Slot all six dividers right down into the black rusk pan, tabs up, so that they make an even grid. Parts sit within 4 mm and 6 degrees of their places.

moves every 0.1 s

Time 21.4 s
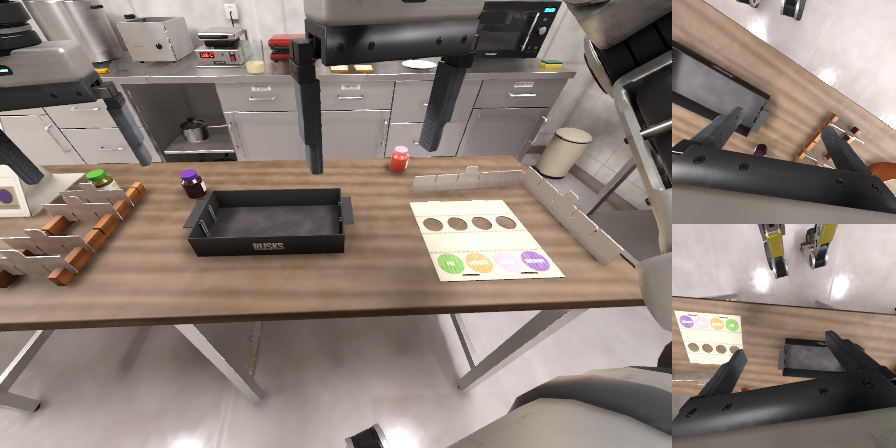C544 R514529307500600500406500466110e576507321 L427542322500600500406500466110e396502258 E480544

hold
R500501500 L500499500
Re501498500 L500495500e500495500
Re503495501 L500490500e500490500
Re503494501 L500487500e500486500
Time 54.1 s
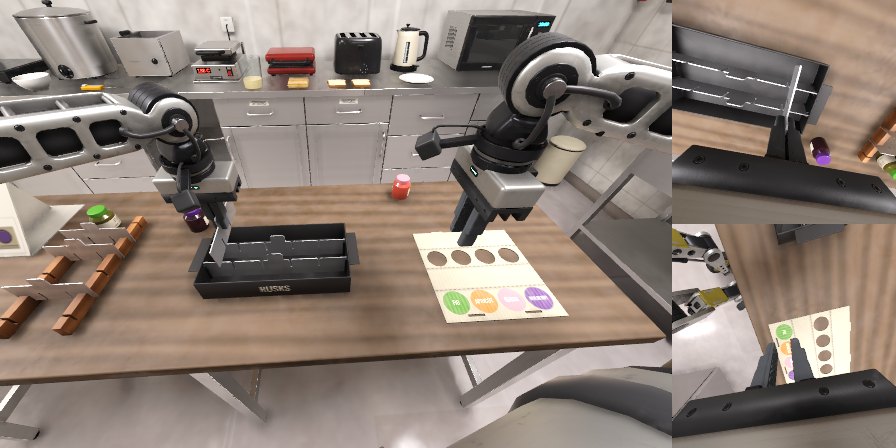C544 R552570318500600500495500600019e618528292 L450583339499599510400500495001e408521275 E480544

L501524499501500499500
L501519499
L500513500
L500510499
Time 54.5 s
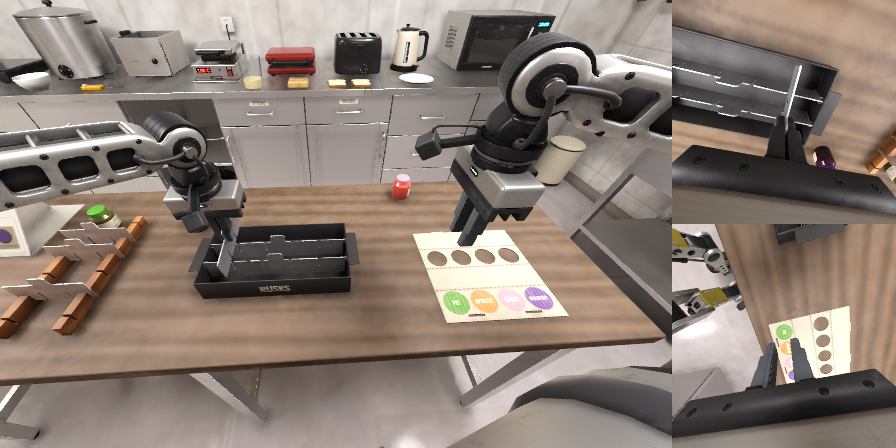C544 R552570318500600500495500600019e618528292 L450592339500599511400500495001e408526276 E480544

L500508498
L500506497e500498500
L500506497e500498500
L501507498e501501501
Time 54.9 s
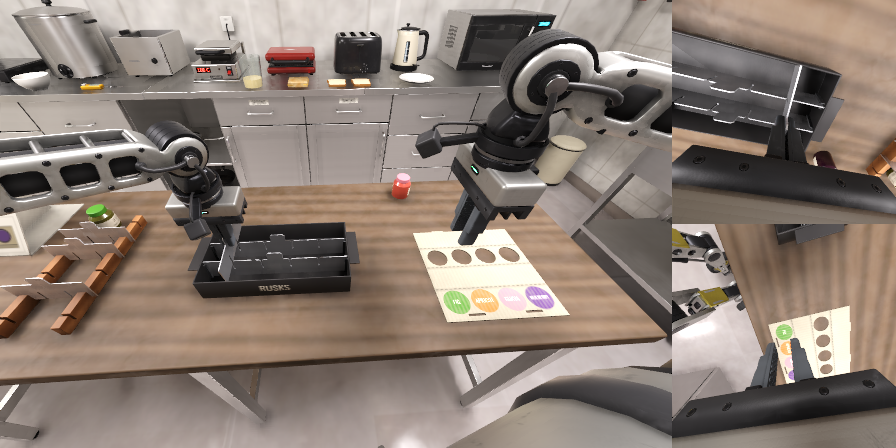C544 R552569318500600500495500600019e618527292 L450595338500599511400500495001e407525275 E480544

Re501497499 L500508500498500500500e503505502
L500509502495500500500
L500511503492500500500
L500513503493500500500
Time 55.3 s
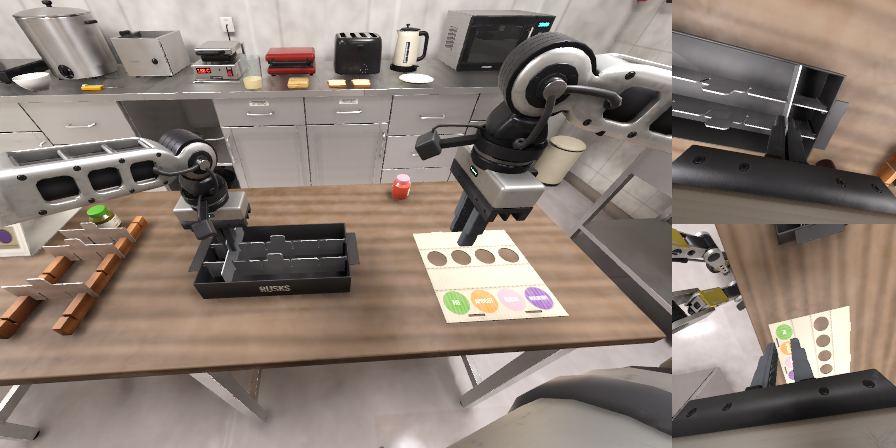C544 R552570318500600500495500600019e618527292 L450600339500600503400500495001e411529278 E480544

L500513502496500500500
L500514500
L500514500
L500512501
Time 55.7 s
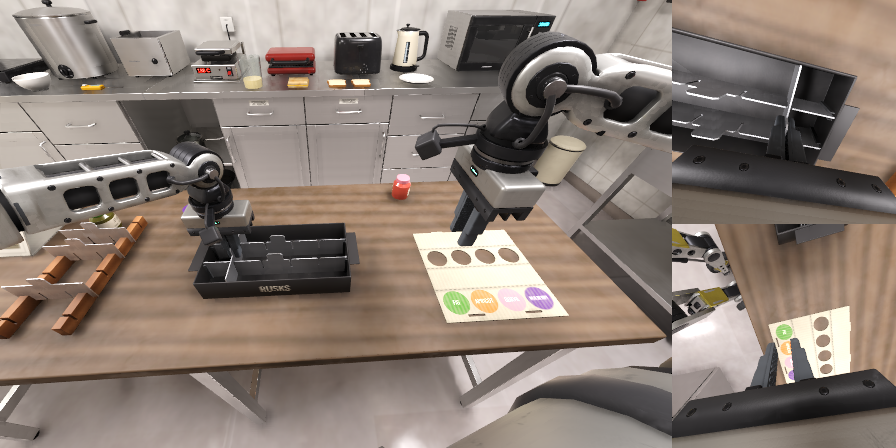C544 R552569318500600500495500600019e618527292 L450606339500600500400500495001e413532279 E480544

L500509500
hold
hold
L500501500500500500515
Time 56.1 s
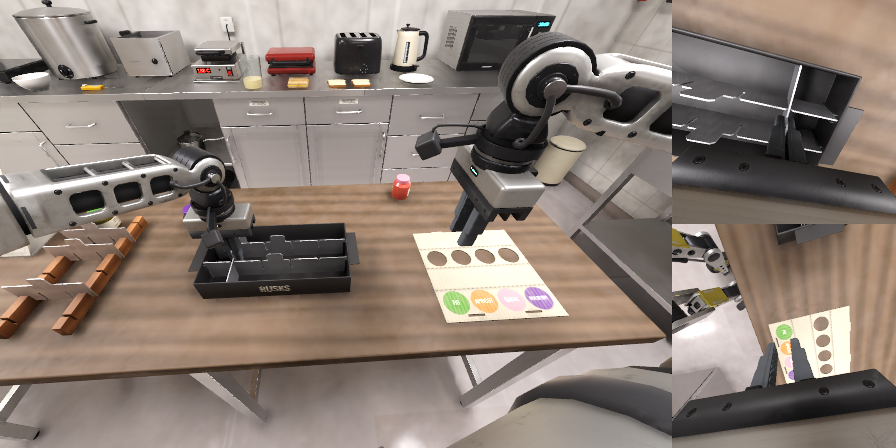C544 R552569318500600500495500600019e618527292 L450607339500600500400500495001e414534279 E480544

L500500500
hold
hold
hold
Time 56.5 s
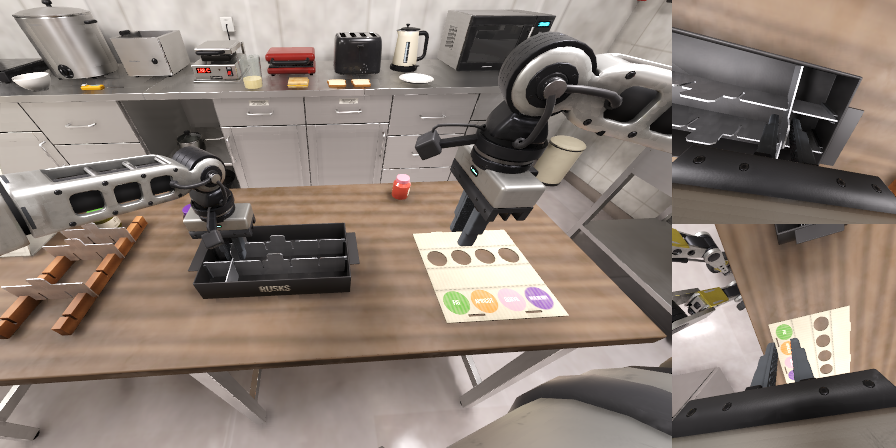C544 R552569318500600500495500600019e618527292 L450607339500600500400500495016e414534279 E480544

hold
hold
hold
L500489500
L499477500500499500505
